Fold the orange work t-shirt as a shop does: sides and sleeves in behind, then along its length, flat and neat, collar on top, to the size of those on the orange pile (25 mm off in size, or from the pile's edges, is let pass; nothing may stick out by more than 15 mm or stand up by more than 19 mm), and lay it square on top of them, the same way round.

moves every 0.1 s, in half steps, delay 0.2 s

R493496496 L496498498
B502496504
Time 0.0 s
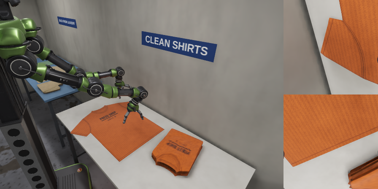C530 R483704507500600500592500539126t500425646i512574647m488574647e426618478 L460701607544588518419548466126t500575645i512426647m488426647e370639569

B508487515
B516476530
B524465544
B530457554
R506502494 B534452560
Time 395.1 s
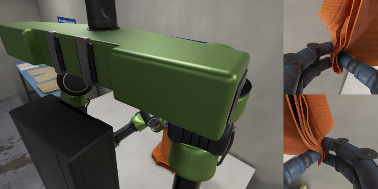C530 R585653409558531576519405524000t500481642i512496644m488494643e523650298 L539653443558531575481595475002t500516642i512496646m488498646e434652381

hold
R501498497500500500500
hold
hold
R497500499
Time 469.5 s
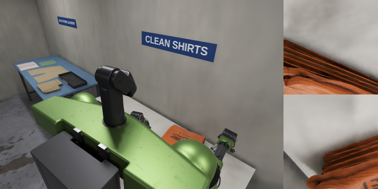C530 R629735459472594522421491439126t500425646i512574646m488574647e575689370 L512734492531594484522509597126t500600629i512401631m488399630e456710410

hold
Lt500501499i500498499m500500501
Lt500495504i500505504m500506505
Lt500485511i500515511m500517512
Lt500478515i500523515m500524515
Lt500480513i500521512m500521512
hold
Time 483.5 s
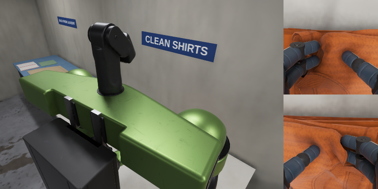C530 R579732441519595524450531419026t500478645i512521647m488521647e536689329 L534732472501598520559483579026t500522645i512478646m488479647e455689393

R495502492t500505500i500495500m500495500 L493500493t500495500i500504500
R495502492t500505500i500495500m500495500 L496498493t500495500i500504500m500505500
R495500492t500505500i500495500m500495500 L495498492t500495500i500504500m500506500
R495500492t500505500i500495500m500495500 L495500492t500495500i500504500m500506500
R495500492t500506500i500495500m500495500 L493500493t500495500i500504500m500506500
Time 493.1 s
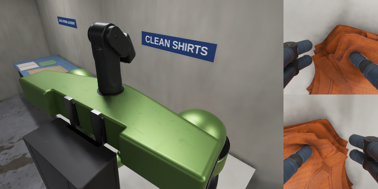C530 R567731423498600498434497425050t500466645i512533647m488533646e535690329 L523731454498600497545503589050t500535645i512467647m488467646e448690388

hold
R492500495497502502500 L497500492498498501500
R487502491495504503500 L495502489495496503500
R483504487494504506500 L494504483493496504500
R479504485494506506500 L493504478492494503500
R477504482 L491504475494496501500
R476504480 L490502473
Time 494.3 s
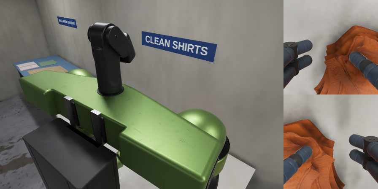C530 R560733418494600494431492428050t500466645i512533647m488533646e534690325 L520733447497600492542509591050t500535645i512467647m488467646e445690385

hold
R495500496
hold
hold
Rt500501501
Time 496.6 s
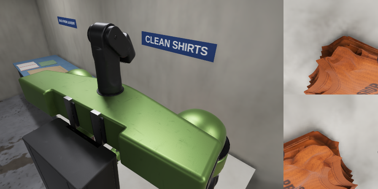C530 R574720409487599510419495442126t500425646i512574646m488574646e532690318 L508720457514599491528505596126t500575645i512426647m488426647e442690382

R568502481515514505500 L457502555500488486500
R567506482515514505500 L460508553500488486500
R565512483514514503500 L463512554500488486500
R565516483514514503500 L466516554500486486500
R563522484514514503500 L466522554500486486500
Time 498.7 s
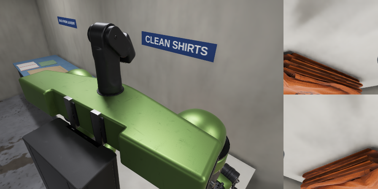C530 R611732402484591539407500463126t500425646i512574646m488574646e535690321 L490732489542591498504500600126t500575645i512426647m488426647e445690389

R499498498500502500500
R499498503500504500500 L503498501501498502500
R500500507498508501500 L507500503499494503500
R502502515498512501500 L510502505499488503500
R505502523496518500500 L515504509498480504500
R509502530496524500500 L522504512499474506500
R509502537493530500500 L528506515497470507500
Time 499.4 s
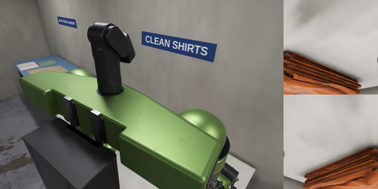C530 R611732404486591539405499468126t500425646i512574646m488574646e536690322 L491732489541591499500501600126t500575645i512426647m488426647e445690389

R510504543491534501500 L531508516495466508500
R511504547491538501500 L532508518495464508500
R512504549491538501500 L533508519495462508500
R514504548491540501500 L534506521495460508500
R515504550492538503500 L536508520495460508500
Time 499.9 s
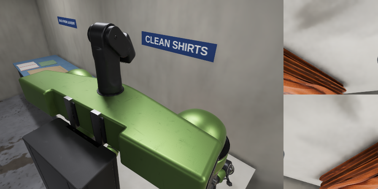C530 R613733412493593536401497489126t500425646i512574646m488574646e541689328 L497734493536593505478503598126t500575645i512426647m488426647e448689394

R512504549490540504500 L536506520495460508500
R512504549492538505500 L536508520494462506500
R512504549492538505500 L534508521493462507500
R512504549492538505500 L534508521493462507500
R512504549492538505500 L533508519493462507500
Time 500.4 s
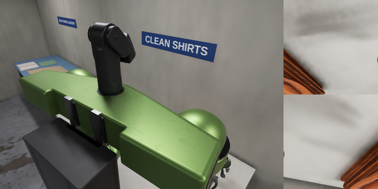C530 R616734422500595531402495517126t500425646i512574646m488574646e548687340 L504736497530595511452505588126t500575645i512426647m488426647e454688402

R514504548493538504500 L533508519492462505500
R514502548493538504500 L533506519493462504500
R511502545494536506500 L532506518492464503500
R511502540494532506500 L528506515492468503500
R508502532496526505500 L523504514494474501500
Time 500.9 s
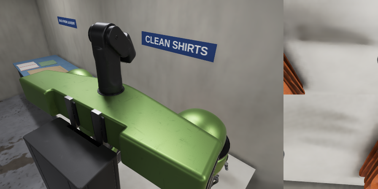C530 R619736432504597526410493543126t500425646i512574646m488574646e555681354 L511738502523597512430507571126t500575645i512426647m488426647e462684412

R506500525498520504500 L518502510495480503500
R503498517498514504500 L513500506497486502500
R502498511
R500498504498504501500 L503498501
R500498500500502500500
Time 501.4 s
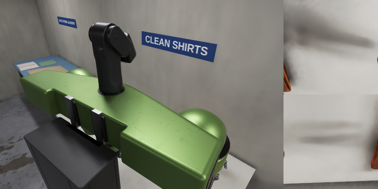C530 R621736438505597522418491557126t500425646i512574646m488574646e559676362 L515739504519597512420509559126t500575645i512426647m488426647e468681417

L499500498
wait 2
R497500499 L501498497
L502498496
R492498503 L507498493
R490498504 L511498491
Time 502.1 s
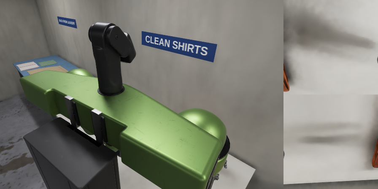C530 R621736439505597522419491558126t500425646i512574646m488574646e559676362 L516739504519597512419509558126t500575645i512426647m488426647e468680417

R487498506 L513498487
R486498508 L515498486
R485498510 L517496485
R485498510 L515494486
R485498507 L514490489
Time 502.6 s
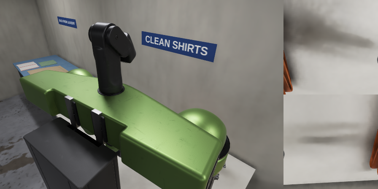C530 R619736440505597522419491558126t500425646i512574646m488574646e558675363 L518739503519597512419509558126t500575645i512426647m488426647e469680417

R485496507 L513486490
R485496507 L513484490
R484496508 L513486487
R484498508 L513490487
R484498508 L513492490
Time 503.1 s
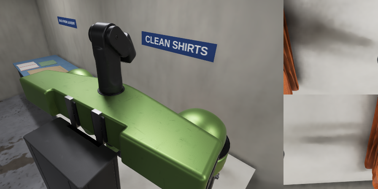C530 R616736442505597522419491558126t500425646i512574646m488574646e557675364 L521737501519597512419509558126t500575645i512426647m488426647e470680416

R487498506 L509494492
L506496494
R496500500 L504498495
R497500499
hold
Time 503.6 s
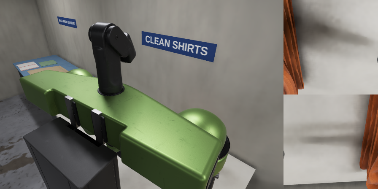C530 R614736444505597522419491558126t500425646i512574646m488574646e557675365 L523736499519597512419509558126t500575645i512426647m488426647e471680416

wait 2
R499498498
hold
R502498496 L496498500
R507498493 L492498505
R516498488 L485498514
R524498485 L479498520
R530498491 L479500527
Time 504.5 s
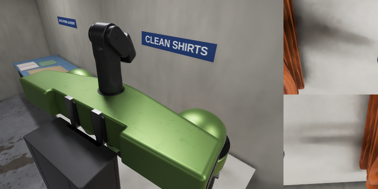C530 R614736443505597522419491558126t500425646i512574646m488574646e557675365 L523736499519598512419509558126t500575645i512426647m488426647e470680416

R532498499 L485500533
R534498509 L495502541
R537498517 L505504546
R537498522 L514506548
R536498524 L521506548
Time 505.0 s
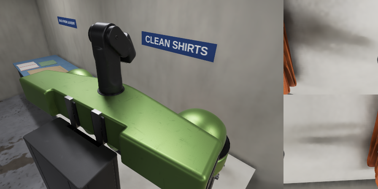C530 R621736443505597522419491558126t500425646i512574646m488574646e561672367 L520736506519598511419509558126t500575645i512426647m488426647e472678421

R533498527505500497500 L524506546503500498500
R530498529510500494500 L524504542505498497500
R524498527514502489500 L522504536508498495500
R518498524516502488500 L521504529510498494500
R513498520514502489500 L515504521
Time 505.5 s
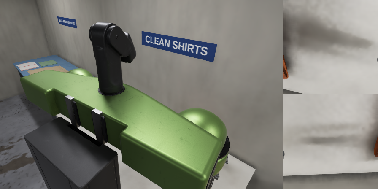C530 R628736449506597525419491558126t500425646i512574646m488574646e565667372 L525738516520597513419509558126t500575645i512426647m488426647e477671429

R508500514512502493500 L511502514507500496500
R504500507 L507500507
R501498502505500497500
L500498500
hold
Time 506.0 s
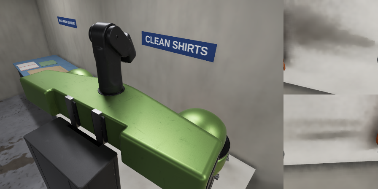C530 R631736453512594532419491558126t500425646i512574646m488574646e565668372 L528739520523596517419509558126t500575645i512426647m488426647e478670431

hold
hold
R497500499 L501498497
R496500500 L502498496
R492498503 L506498491
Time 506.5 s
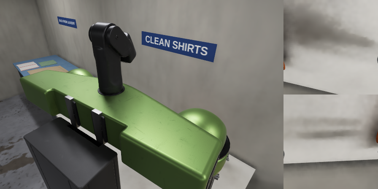C530 R631736453513594533419491558126t500425646i512574646m488574646e564668371 L528739520523596518419508558126t500575645i512426647m488426647e478670431

R490498504 L510498489
R487498506 L513498487
R485498507 L515496486
R484496508 L515492486
R485496507 L513488487
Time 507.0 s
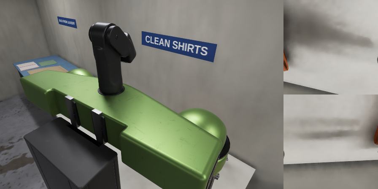C530 R629737454513594533419491558126t500425646i512574646m488574646e564668372 L530739519523596518419508558126t500575645i512426647m488426647e479670430

R485494507 L511486488
R486494508 L511484488
R485494510 L513486487
R485496510 L513488487
R484496508 L514492489
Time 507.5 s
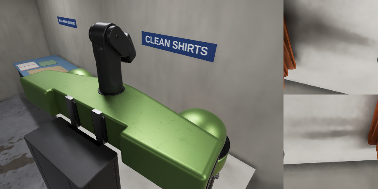C530 R626736456513594533419491558126t500425646i512574646m488574646e563668373 L533737516523596518419508558126t500575645i512426647m488426647e480670429

R484496508 L513494490
R485496507 L511496491
hold
R494498501 L503498493
hold
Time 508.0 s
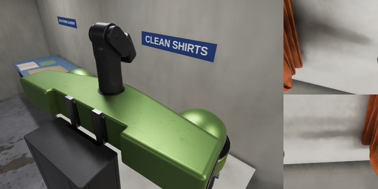C530 R623736458513594533419491558126t500425646i512574647m488574646e562667374 L535736515523596518419508558126t500575645i512426647m488426647e481670429

Ri500501500
hold
L499498498
hold
R501498497 L497498499
R503498493 L494498501
R510498489502500499500 L487498506502500499500
R518498484 L481498512
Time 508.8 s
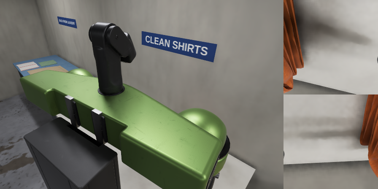C530 R623736458513594533419491558126t500425646i512574647m488574646e562667374 L535736515523596518419508558126t500575645i512426647m488426647e481670429

R524496482505502497500 L476496515504500495500
R525496484507502496500 L477494519506498494500
R523490488506502494500 L480488522510498494500
R519480493507500493500 L490478522512498493500
R517470497507500493500 L499470524514498492500
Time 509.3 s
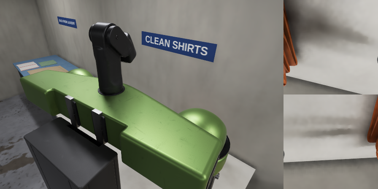C530 R628735456515592535419491558126t500425646i512574647m488574646e562669371 L532735518525595520419509558126t500575645i512426647m488426647e479671429

R514464500510500494500 L509462525514498489500
R512462504510502494500 L513460525516498488500
R510464508510502494500 L518462522516500488500
R506466513510502494500 L522468520515500490500
R499470522509500492500 L528470518514498492500
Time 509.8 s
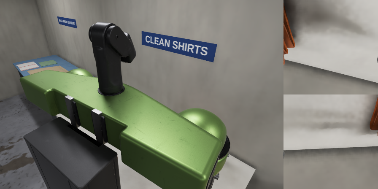C530 R631729456519589541419491558126t500425646i512574647m488574646e562671369 L533729524531590530419509558126t500575645i512426647m488426647e477672428

R495474526509500492500 L530474514512498493500
R492478529510500494500 L530478510512498493500
R492482524 L525484506
R492486517505500497500 L518488503507500496500
R493492511503500498500 L513490501
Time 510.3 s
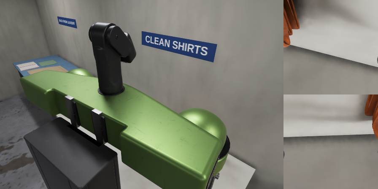C530 R631724462523585546419491558126t500425646i512574647m488574646e561670370 L539724527536586537419508558126t500575645i512426647m488426647e479671428

hold
L502496499
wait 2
R498498501 L502498499
R498498504 L506500499
R496498512 L514500500
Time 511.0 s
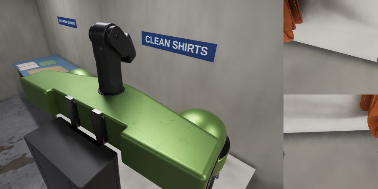C530 R630723463524585548419491558126t500425646i512574647m488574646e561670371 L541723527537585539419508558126t500575645i512426647m488426647e480671428

R494500520 L521502503
R493504526 L526504505
R493506526 L526508505
R494508520 L523510502
R495510515 L515512502
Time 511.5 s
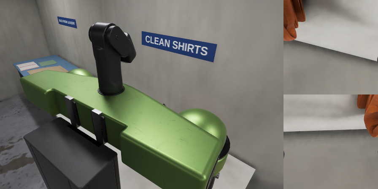C530 R629724468524585548419491558126t500425646i512574647m488574646e561667374 L545724528537585539419508558126t500575645i512426647m488426647e483668430

R498514508 L509516499
R498518501 L503518498
R499524498 L501524497
R499526498 L499526498
R499528498 L499528498
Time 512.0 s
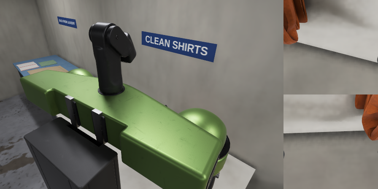C530 R629727470524585548419491558126t500425646i512574647m488574646e562665377 L548728529537585539419508558126t500575645i512426647m488426647e485666432

R499528498 L499526498
R499524498 L499520498
R498516497 L499512498
R498508497 L499506498
Ri500499500
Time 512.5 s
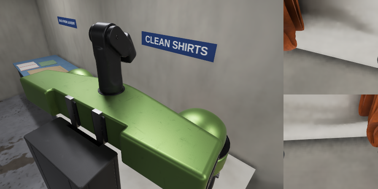C530 R629733470524585548419491558126t500425646i512575646m488574646e563663378 L548733529537585539419509558126t500575645i512426646m488426647e486664433

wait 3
Ri500498501
R501496497 L498496497
R501492497 L496492498i500501501
R501482497 L496482498
R498470497i500498501 L497470499
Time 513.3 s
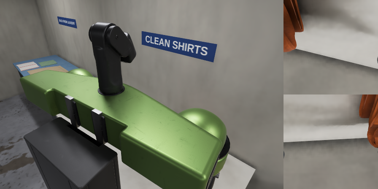C530 R629733470524585548419491558126t500425646i512575646m488574646e563663378 L548733529537585539419509558126t500575645i512425646m488426647e486664433

R500458496 L496460498
R499452494i500499500 L496456498
R496454486i500501500 L489456490498500501500
R493460474497500502500 L481462481497500502500i500500499
R485466457493500504500 L467468466493500504500
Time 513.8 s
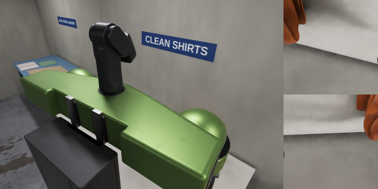C530 R629726469524585548419491558126t500425646i512573647m488574646e562666376 L547726529537585539419508558126t500575645i512426647m488426647e485666432

R475472438488500507500 L451472453488502507500
R467476424485498510500 L440478441485502510500i500499500
R459480415483498511500 L432480432483502511500
R456484414484498512500 L432486429484502512500
R455490417484498512500 L433490431484502512500
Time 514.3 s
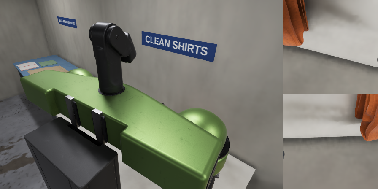C530 R624721457520589541419491558126t500425646i512574647m488574646e558673368 L538721520533589532419509558126t500575645i512426646m488426647e478673425

R457494420486498511500 L438496435486502511500
R456498426486498511500 L442498437485502510500
R455500429485498510500 L446500437486502508500
R455500432485500510500 L450500435486500508500
R455500432486500508500 L450502432487500510500
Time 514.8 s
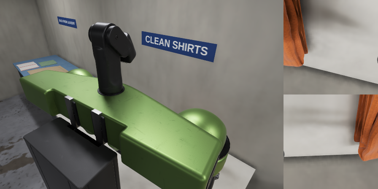C530 R615720441512594532419491558126t500425646i512574647m488574646e554679358 L525720506526594522419509558126t500575645i512426647m488426647e471680417

R453502433487500510500 L452502431487502510500
R454504434487498510500 L456504433487502510500
R456506440489498509500 L461506437486502508500
R460506447490498506500 L465508444488500507500
R465506456492498505500 L471506454492500505500
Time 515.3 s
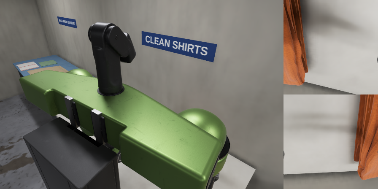C530 R606720428506597524419491558126t500425646i512574647m488574646e549683350 L516721493520597514419509558126t500575645i512426647m488426647e465684410

R473504468493500504500 L478506464493500504500
R481502477495500503500 L484504475
R489502486 L489504483
hold
hold
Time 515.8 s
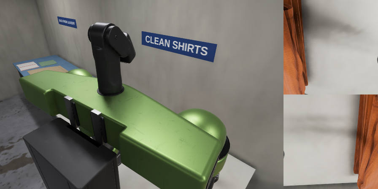C530 R600721422503598520419491558126t500425646i512574647m488574646e546685346 L511723486518598509419509558126t500575645i512426647m488426647e462686406

hold
R495498496 L499498498
R492498495
R487498491502500499500
R482500490503500498500
R474502485505500497500
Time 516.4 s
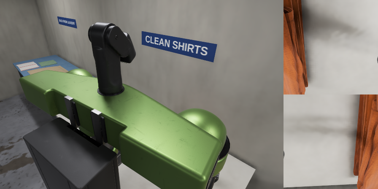C530 R599721421503598519419491558126t500425646i512574647m488574646e546686345 L511723486517598509419509558126t500575645i512426647m488426647e461686405

R469504484505500497500
R465506482505500497500
R463508483505500497500
R465510482505502497500
R466512483
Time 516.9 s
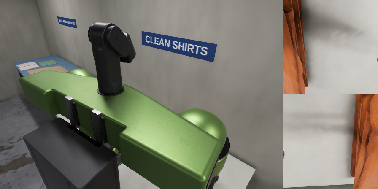C530 R594723418505597523419491558126t500425646i512574647m488574646e542688339 L511723486517598509419509558126t500575645i512426647m488426647e461686405

R467514485503500498500
R470516486
R470520486
R471524487
R472528489
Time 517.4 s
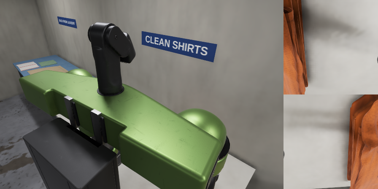C530 R587726416507597525419491558126t500425646i512574647m488574646e538689333 L511723486517598509419509558126t500575645i512426647m488426647e461686406

R478532490
R484534493
R490534495
R495528496
R498524497
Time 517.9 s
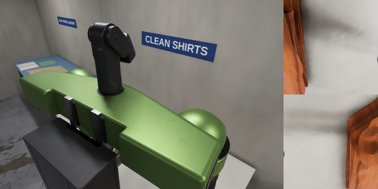C530 R583732414507597525419491558126t500425646i512574647m488574646e537689330 L511723486517598509419509558126t500575645i512426647m488426647e461686406

R498518497
R499512498
R498506497
R496502493
R495500492
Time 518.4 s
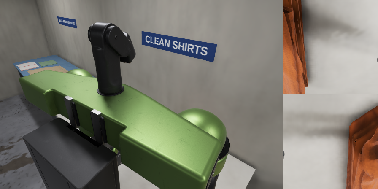C530 R583736414507597525419491558126t500425646i512574647m488574646e536689329 L511723486517598509419509558126t500575645i512426647m488426647e461686406

R495500492
R496500490
R496500490i500500499
R495500489
R495498492i500499500
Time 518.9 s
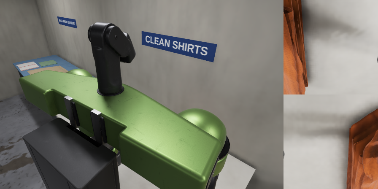C530 R582736412507597525419491558126t500425646i512575647m488574646e536690327 L511723486517598509419509558126t500575645i512426647m488426647e461686406

R496498493
hold
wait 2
R499496498
R499492498
R501484497
